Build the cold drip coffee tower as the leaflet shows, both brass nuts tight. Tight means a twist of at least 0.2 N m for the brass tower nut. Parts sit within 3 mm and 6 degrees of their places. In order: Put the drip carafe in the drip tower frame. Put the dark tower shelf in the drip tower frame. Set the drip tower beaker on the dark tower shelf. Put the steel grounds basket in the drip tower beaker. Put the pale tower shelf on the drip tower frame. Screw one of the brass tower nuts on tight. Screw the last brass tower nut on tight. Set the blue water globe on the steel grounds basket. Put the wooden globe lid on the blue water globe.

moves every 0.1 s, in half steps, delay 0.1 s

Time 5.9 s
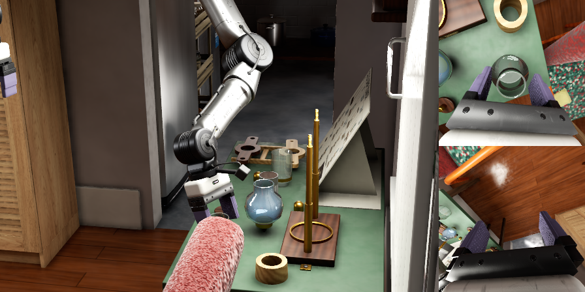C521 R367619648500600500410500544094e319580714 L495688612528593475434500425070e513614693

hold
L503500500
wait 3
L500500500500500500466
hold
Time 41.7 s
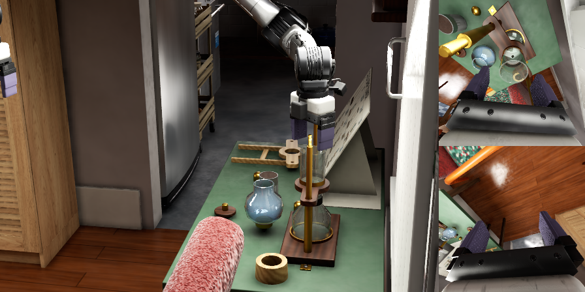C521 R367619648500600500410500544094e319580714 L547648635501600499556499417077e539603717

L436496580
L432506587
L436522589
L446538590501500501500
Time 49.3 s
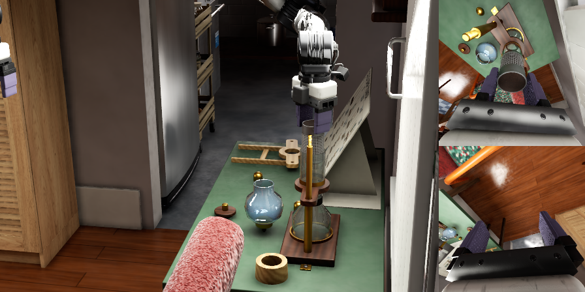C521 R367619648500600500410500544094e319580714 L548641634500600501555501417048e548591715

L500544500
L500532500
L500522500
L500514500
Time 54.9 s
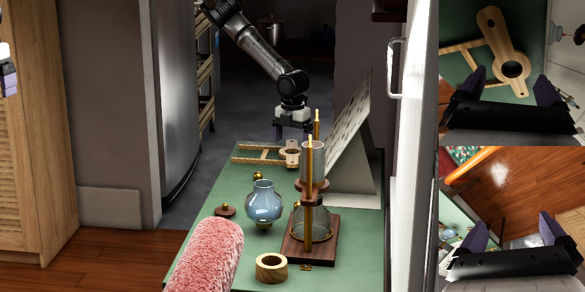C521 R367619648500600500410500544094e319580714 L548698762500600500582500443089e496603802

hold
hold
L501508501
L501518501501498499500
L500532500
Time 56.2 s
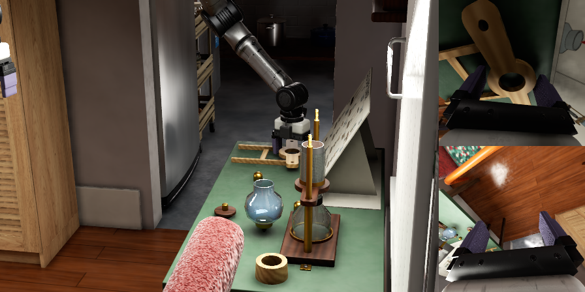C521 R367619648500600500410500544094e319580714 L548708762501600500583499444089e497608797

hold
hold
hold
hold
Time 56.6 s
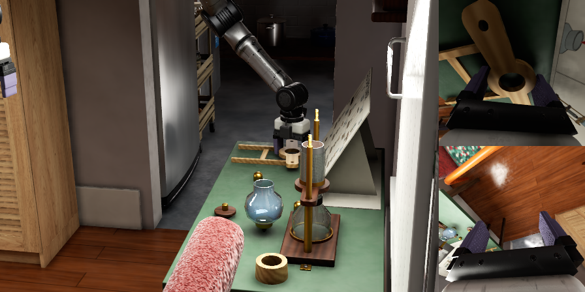C521 R367619648500600500410500544094e319580714 L548708762501600500583500444079e497608797

L500498500
L500490500
L500478500
L500460497
L499444490
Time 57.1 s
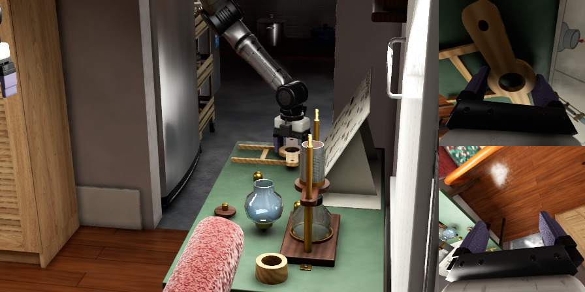C521 R367619648500600500410500544094e319580714 L548706762501600500583499444079e497607798

L494434469
L488430445500502500500
L483430421
L482432411500502500500
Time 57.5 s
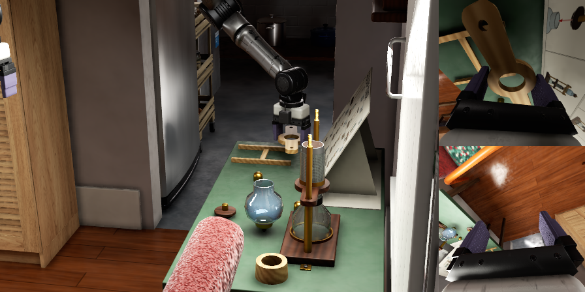C521 R367619648500600500410500544094e319580714 L546693756501600500583499444079e495603803

L481436407499502501500e524506485
L481436407499504501500
L481436407
L479436405500502500500
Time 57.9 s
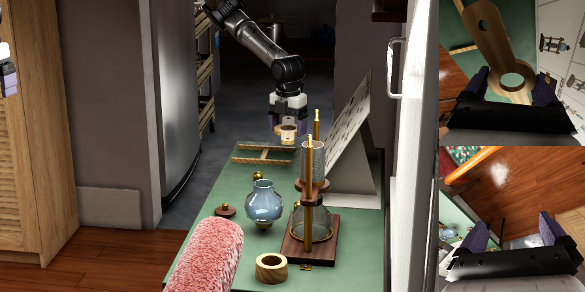C521 R367619648500600500410500544094e319580714 L542679737501600500582499442079e499604801

L479436405500502500500
L481434407501504501500
L482434408
L482436405500502500500e548522438
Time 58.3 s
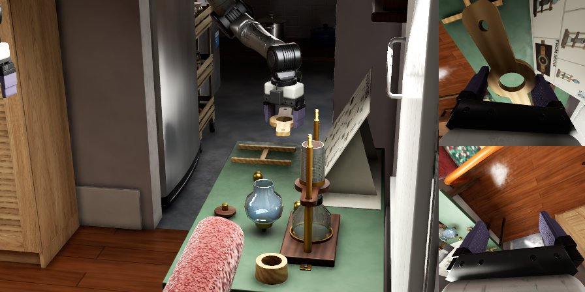C521 R367619648500600500410500544094e319580714 L538666718501600500581500441079e506608792

L479436405500502500500
L481436407500504500500
L481436407e550518417
L481436407499502501500e568498415
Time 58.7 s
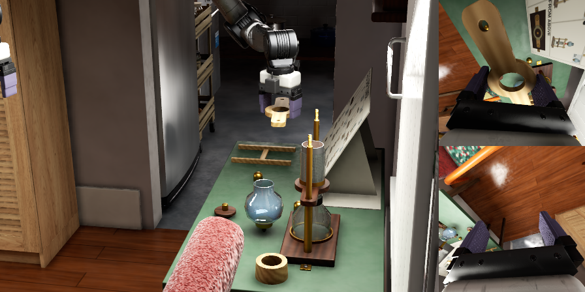C521 R367619648500600500410500544094e319580714 L534653699501600500579500439079e515613778

L482436408500502500500e584478411
L486436407500504500500e585468407
L489440404e584460400
L496444402499502501500e578450397
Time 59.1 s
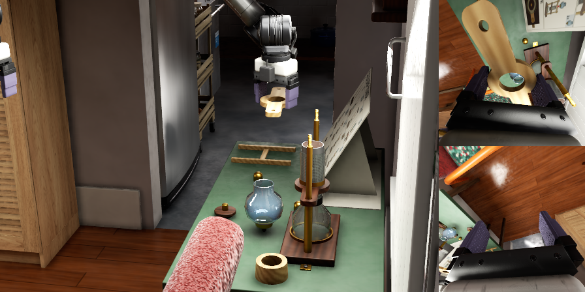C521 R367619648500600500410500544094e319580714 L530639680501600500578499438079e531610759

L506450401500502500500e568448396
L519456400500504500500e547458397
L533466400e529468404
L546478407499502501500e519470414
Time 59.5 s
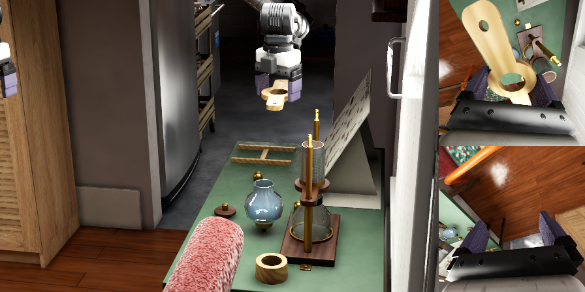C521 R367619648500600500410500544094e319580714 L531629659501600501577500436079e544601738

L557490413
L563502421499502499500
L555512434499504499500
L544520448
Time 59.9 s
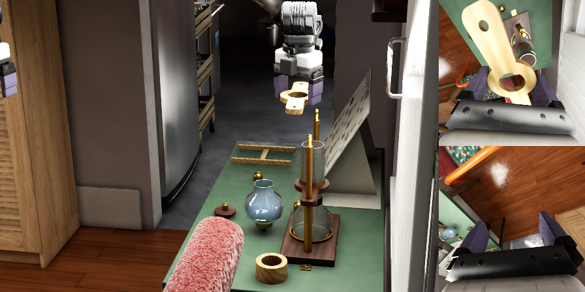C521 R367619648500600500410500544094e319580714 L542626641500600501576500436079e547595721

L527526470
L513528487
L503522497
L500512500
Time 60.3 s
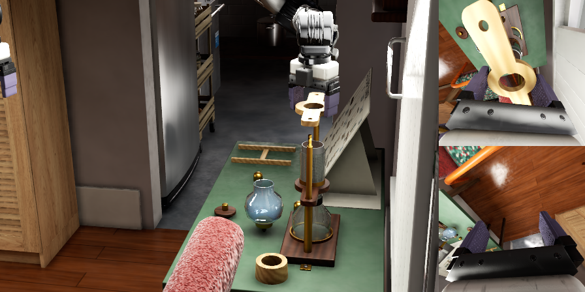C521 R367619648500600500410500544094e319580714 L548631634500600500576500435079e547593715

hold
hold
hold
L500504500
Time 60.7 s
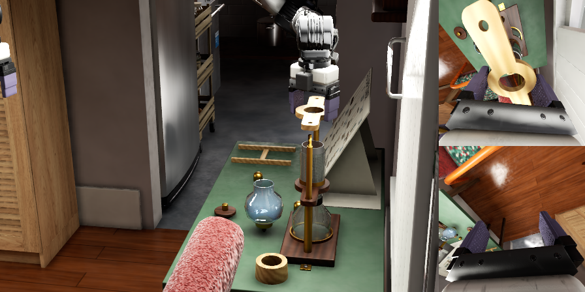C521 R367619648500600500410500544094e319580714 L548632634501600500575500434079e547593715

L500508500
L500514500
L500518500
L500522500
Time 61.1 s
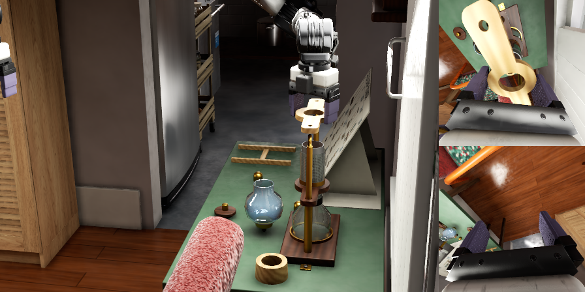C521 R367619648500600500410500544094e319580714 L548634634501600500575500434079e547594715

L500522500
L500522500e499500501
L500520500
L500518500
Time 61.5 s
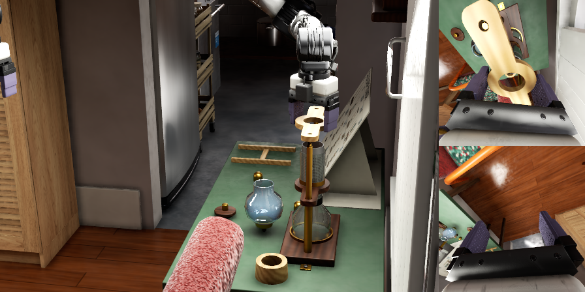C521 R367619648500600500410500544094e319580714 L548639634501600500575500434079e546595715

L500518500
L500514500
L500508500
hold
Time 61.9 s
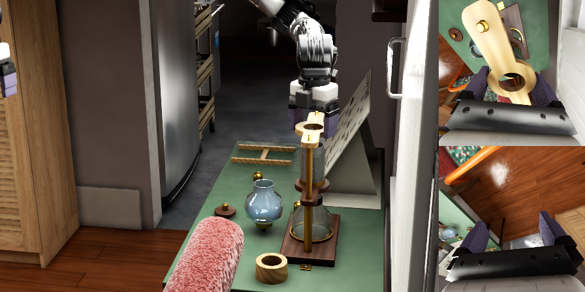C521 R367619648500600500410500544094e319580714 L548642634500600500575500434079e545596715

hold
L500500500
hold
L500500500501500501510
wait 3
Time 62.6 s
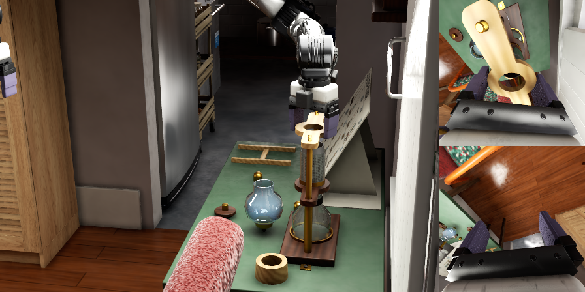C521 R367619648500600500410500544094e319580714 L548642634500600500575500434079e545596715

hold
hold
hold
L500490500
L500476500
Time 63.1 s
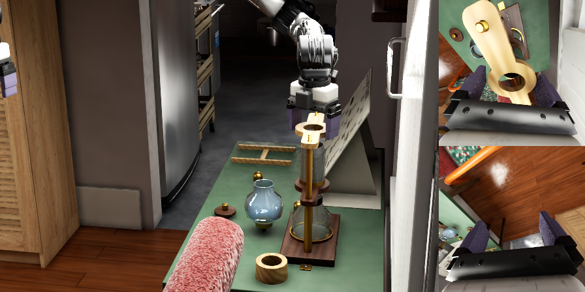C521 R367619648500600500410500544094e319580714 L548643634500600501575500434089e545596715

L497460503
L490454513
L473460532
L454474556
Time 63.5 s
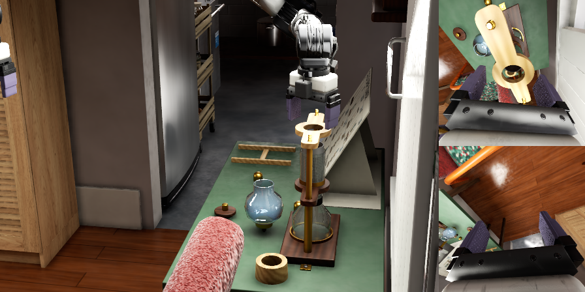C521 R367619648500600500410500544094e319580714 L547635635500600500575500434089e546594716

L437488576e498520566
L433498586
L436514592
L444530594
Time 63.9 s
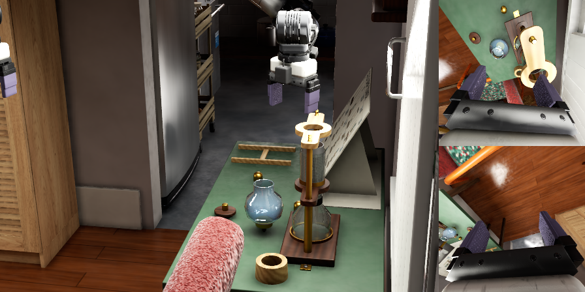C521 R367619648500600500410500544094e319580714 L536632648500600500575500434089e546598728

L454546596
L464556595e475516597
L474564590
L481570589
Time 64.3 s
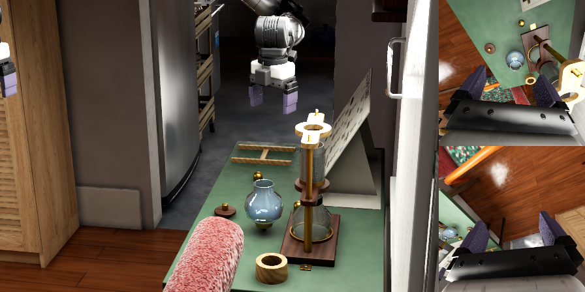C521 R367619648500600500410500544094e319580714 L527640668500600500575500434089e541603747

L487574586
L490578583
L493576581e440516585
L493576581e435516582
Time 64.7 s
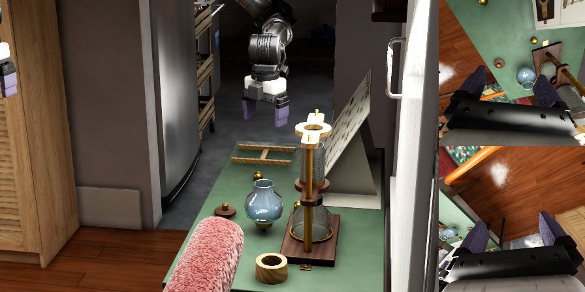C521 R367619648500600500410500544094e319580714 L524655685500600501575500434089e534605766

L491578582
L493578581
L495574578
L493574578
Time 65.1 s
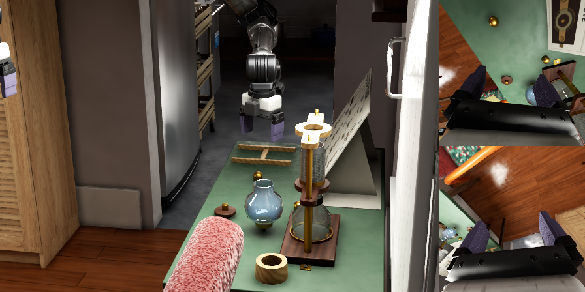C521 R367619648500600500410500544094e319580714 L522671702500600501575501434089e522606781

L493574575
L493574569e470492535
L495570555
L497564542
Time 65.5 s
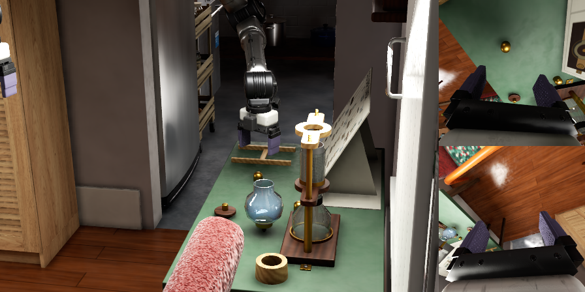C521 R367619648500600500410500544094e319580714 L521686717500600501575501434089e514605790

L497552523
L497536508
L501520499
L501508499500502500500
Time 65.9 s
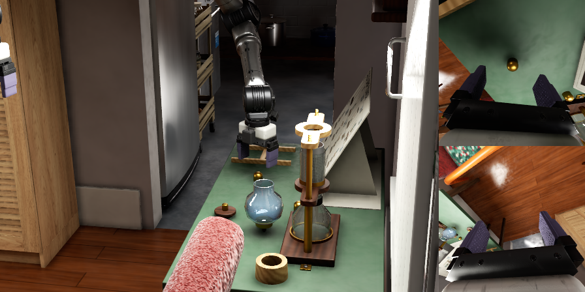C521 R367619648500600500410500544094e319580714 L520697723500600501575501434089e511607791

hold
L500500500
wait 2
L500506500500500500460
L500514500500498500460
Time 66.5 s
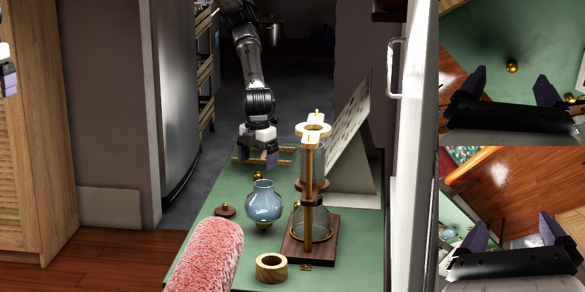C521 R367619648500600500410500544094e319580714 L520698723500600501575501434089e511607790

L500526500500498500460
L500538500
L500544500
L500542500500500500465
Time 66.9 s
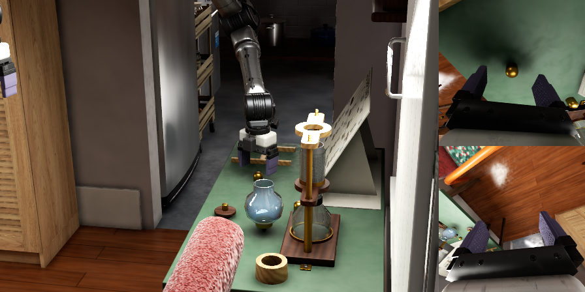C521 R367619648500600500410500544094e319580714 L520703723500600501575501434081e509610788

L500532500
L501520499
hold
L500502500
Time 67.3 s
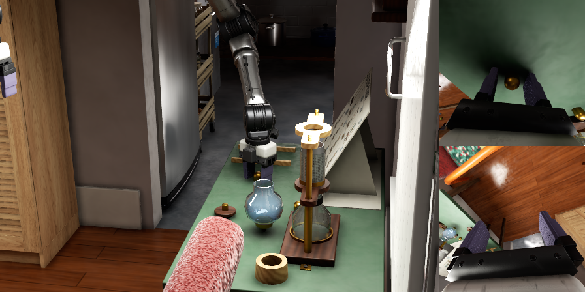C521 R367619648500600500410500544094e319580714 L520710723500600501575501434046e508613785

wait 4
L500500500500500500467
hold
hold
hold
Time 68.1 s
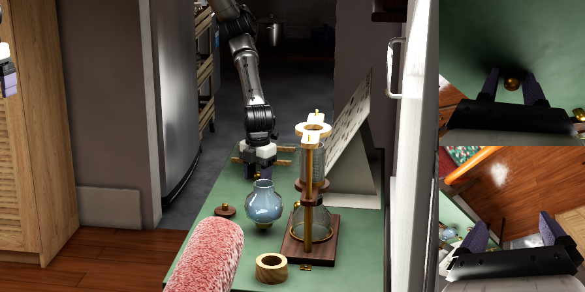C521 R367619648500600500410500544094e319580714 L520711723500600501575501434046e508613785

hold
hold
hold
hold
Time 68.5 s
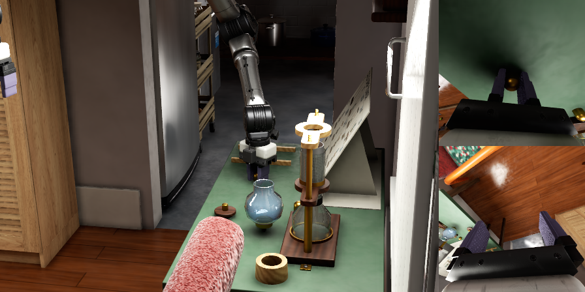C521 R367619648500600500410500544094e319580714 L520711723500600501575501434024e508613785

L500496500e508494503
L500486500
L503468500
L501448499
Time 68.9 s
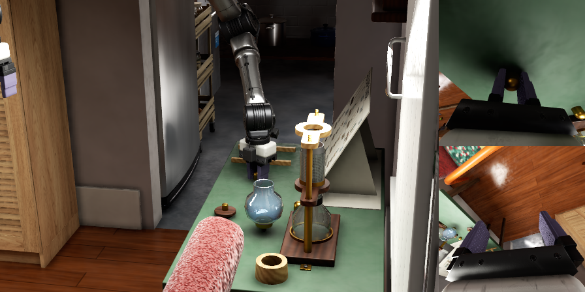C521 R367619648500600500410500544094e319580714 L520709723500600501575501434024e509612785

L503426494
L506406486
L513396473e534462517
L520396460e544466502
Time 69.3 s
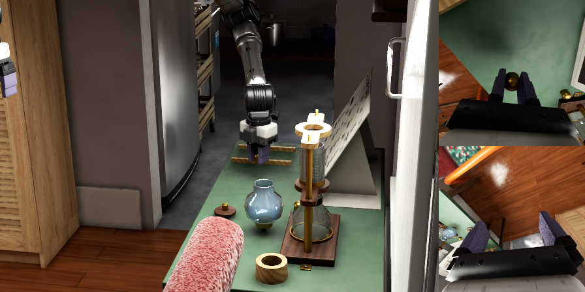C521 R367619648500600500410500544094e319580714 L521692721500600501575500434024e511607791

L526402446e550476485
L530408437e545490472
L533416428e527514462
L536422422e526522449
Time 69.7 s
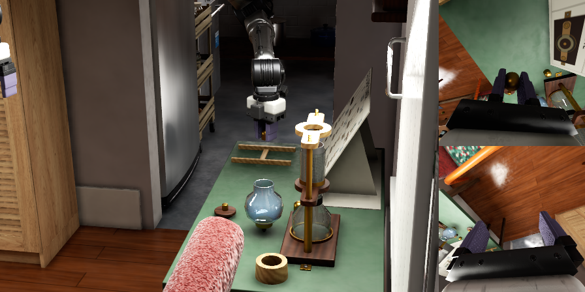C521 R367619648500600500410500544094e319580714 L527673710500600501575501434024e520602789

L536428420e540514438
L541428417
L541430417
L539432417
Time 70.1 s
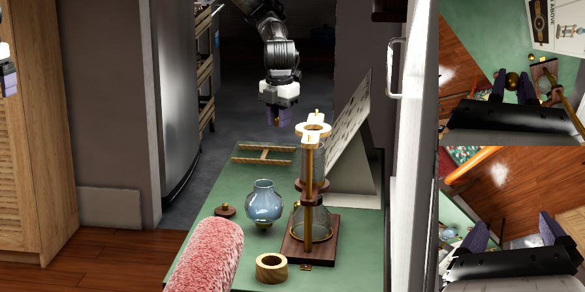C521 R367619648500600500410500544094e319580714 L534658694500600501575501434024e528604777

L539434417499502499500
L540434418e558476420
L539432417e558468417
L539432420e548468415
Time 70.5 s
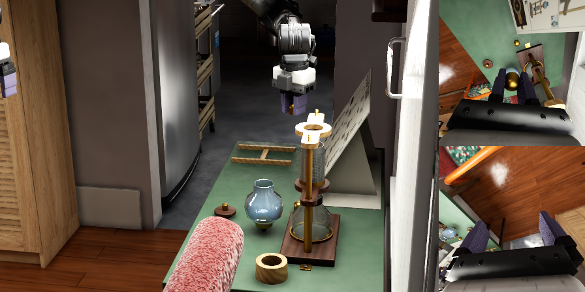C521 R367619648500600500410500544094e319580714 L542644677500600500575500434024e538603760

L536436422e536474420
L534444427
L530456437
L526472446
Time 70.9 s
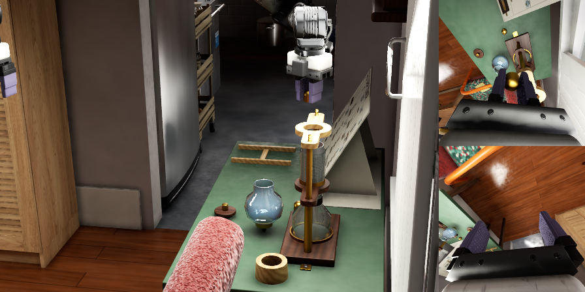C521 R367619648500600500410500544094e319580714 L550631661500600500575500434024e547597744

L517492463
L509510480
L504516493
L501512499
